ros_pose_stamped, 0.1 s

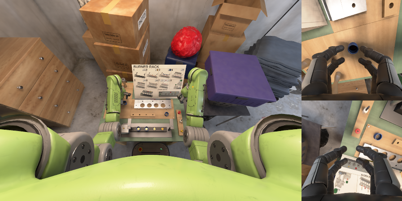R 455 -247 154, 0 0 -100, -35 94 0, 22, tips 19 -19 146, 18 19 147, -18 19 147, -18 -19 146. L 503 232 52, 0 0 -100, -96 27 0, 37, tips 18 26 146, 18 -26 146, -18 -26 146, -18 26 146. Base. Head 0 62. Camera 98 0 813, 47 0 -88, 0 -100 0
right_pose: {position: {x: 0.4551, y: -0.2467, z: 0.1542}, orientation: {x: 0.176, y: -0.984, z: 0.000, w: 0.002}}
right_gripper: {position: 0.0216}
right_thumb: {thumb_x: 0.0187, thumb_y: -0.0188, thumb_z: 0.1462}
right_index: {index_x: 0.0184, index_y: 0.0188, index_z: 0.1467}
right_middle: {middle_x: -0.0184, middle_y: 0.0193, middle_z: 0.1467}
right_ring: {ring_x: -0.0184, ring_y: -0.0192, ring_z: 0.1463}
left_pose: {position: {x: 0.5026, y: 0.2325, z: 0.0522}, orientation: {x: 0.604, y: -0.797, z: -0.001, w: 0.002}}
left_gripper: {position: 0.0367}
left_thumb: {thumb_x: 0.0185, thumb_y: 0.0263, thumb_z: 0.1461}
left_index: {index_x: 0.0184, index_y: -0.0264, index_z: 0.1461}
left_middle: {middle_x: -0.0184, middle_y: -0.0265, middle_z: 0.1464}
left_ring: {ring_x: -0.0184, ring_y: 0.0261, ring_z: 0.1463}
base: {forward: 0.0000, left: 0.0000, turn_left: 0.000}
head: {pan: -0.002, tilt: 1.083}

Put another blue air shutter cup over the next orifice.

right_pose: {position: {x: 0.4551, y: -0.2468, z: 0.1541}, orientation: {x: 0.176, y: -0.984, z: 0.000, w: 0.002}}
right_gripper: {position: 0.0218}
right_thumb: {thumb_x: 0.0187, thumb_y: -0.0180, thumb_z: 0.1459}
right_index: {index_x: 0.0184, index_y: 0.0191, index_z: 0.1468}
right_middle: {middle_x: -0.0184, middle_y: 0.0198, middle_z: 0.1464}
right_ring: {ring_x: -0.0184, ring_y: -0.0191, ring_z: 0.1463}
left_pose: {position: {x: 0.5027, y: 0.2327, z: 0.0507}, orientation: {x: 0.605, y: -0.797, z: 0.000, w: -0.001}}
left_gripper: {position: 0.0365}
left_thumb: {thumb_x: 0.0184, thumb_y: 0.0261, thumb_z: 0.1461}
left_index: {index_x: 0.0184, index_y: -0.0263, index_z: 0.1461}
left_middle: {middle_x: -0.0184, middle_y: -0.0263, middle_z: 0.1464}
left_ring: {ring_x: -0.0184, ring_y: 0.0260, ring_z: 0.1463}
base: {forward: 0.0000, left: -0.0001, turn_left: 0.000}
